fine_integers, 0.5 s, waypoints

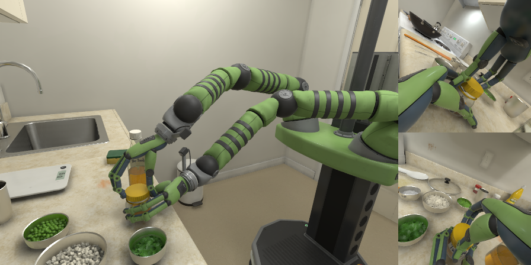R 910 35 69, 18 14 -97, 97 -19 16, 64, tips 15 1 146, 23 79 144, 6 80 144. L 926 14 21, 91 -29 -31, -34 -93 -13, 63, tips 15 -3 147, 24 -81 145, 7 -82 145. Camera 1000 531 408, -44 -83 -34, -89 46 2
91022,3451,6935,23866,19946,3671,6352,1484,111,14556,2284,7883,14373,624,8042,14373,92595,1362,2122,23988,-5397,17833,6323,1541,-313,14675,2358,-8061,14498,683,-8210,14540

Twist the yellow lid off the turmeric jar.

91201,3129,6970,18598,25594,3870,4862,1363,1293,14745,2194,6905,14187,634,7481,14266,92606,1308,1920,24067,-5394,17706,4750,1648,-2129,14847,2128,-5868,14005,610,-7104,14298
